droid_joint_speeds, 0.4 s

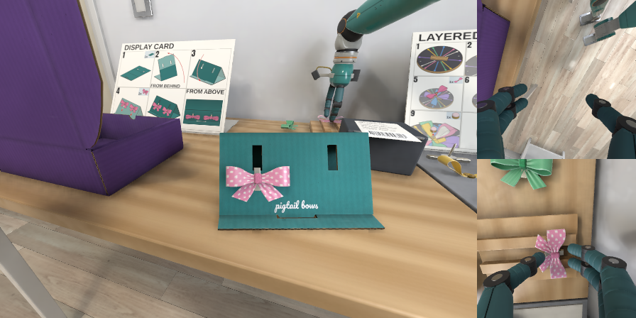R joints 102 72 -94 38 -68 77 -152, 604 -559 48, 4 -1 -100, 75 -66 3, 33, tips 0 -26 145, 12 24 147, -12 24 147. L joints 111 88 -74 135 -80 82 -127, 386 222 137, 7 -3 -100, -94 33 -7, 85, tips 0 52 145, 12 -50 146, -12 -50 147. Torso joints 393. Base. Head -24 25. Camera 181 -38 171, 83 -37 -43, -41 -91 0

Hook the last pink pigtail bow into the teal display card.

[-0.02, -0.01, 0.00, 0.00, 0.00, -0.01, 0.00, 0.74, 0.000, 0.000, 0.000, 0.000, 0.000, 0.000, 0.000, 0.000, 0.000, 0.00, 0.00, 0.00, 0.00, 0.00, 0.00, 0.00, 0.32, 0.000, 0.000, 0.000, 0.000, 0.000, 0.000, 0.000, 0.000, 0.000, 0.000, 0.000, 0.000, 0.000, 0.00, 0.00]
